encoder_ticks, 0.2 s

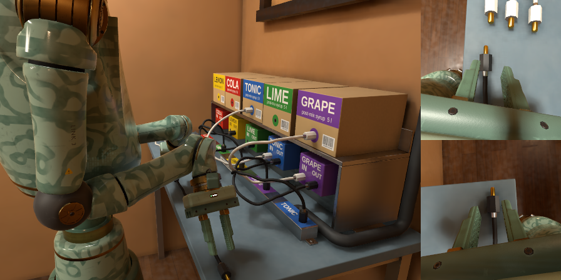R joints -9 3 -21 113 15 -136 145, 285 -254 860, 7 -54 -84, -99 -14 1, 31. L joints -8 -2 -24 111 11 -136 147, 286 218 858, 7 53 -84, 99 -14 0, 31. Torso joints 438. Base. Camera 103 -754 1253, 29 91 -28, 95 -30 -1
1947,2077,1810,3337,2224,506,3698,31,1954,2023,1776,3305,2178,503,3717,31,438,0,0,2048

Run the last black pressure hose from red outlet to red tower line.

1950,2096,1808,3301,2220,549,3704,31,1954,2033,1785,3275,2172,537,3732,31,438,0,0,2048
